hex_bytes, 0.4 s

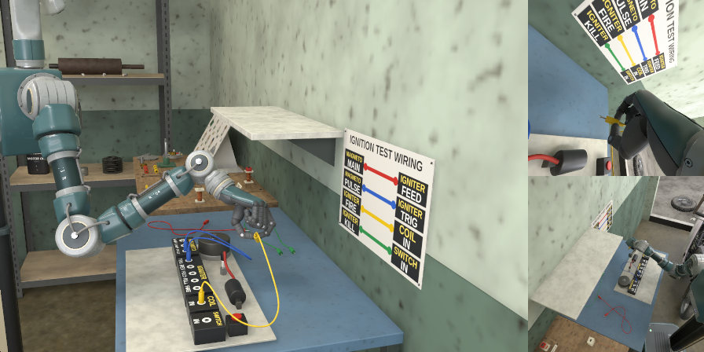R -8 432 1080, 17 89 -42, 97 -23 -10, 0, tips 18 36 106, 19 57 108, 7 45 63, -10 43 56, -22 42 51. Base. Camera 584, 0 25 97, 100 -2 0

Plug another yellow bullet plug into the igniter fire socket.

6E05A376E7C44A56E6FFF800800800800800800800800800800800800800800800800800800
